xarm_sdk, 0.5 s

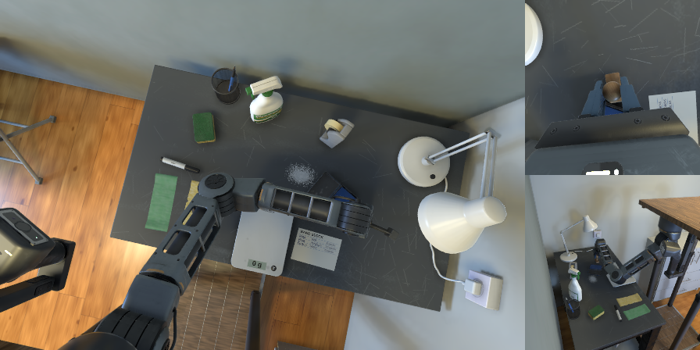R 616 -504 74, -1 -44 -90, -100 3 -1, 30. Camera 616 -177 1000, 8 1 -100, 21 -98 0
arm.set_servo_cartesian([615.9, -504.1, 74.4, -179.5, -26.3, -91.9])
arm.set_gripper_position(267)

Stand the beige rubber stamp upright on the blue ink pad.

arm.set_servo_cartesian([632.4, -471.6, 91.5, -179.2, -26.4, -71.1])
arm.set_gripper_position(212)
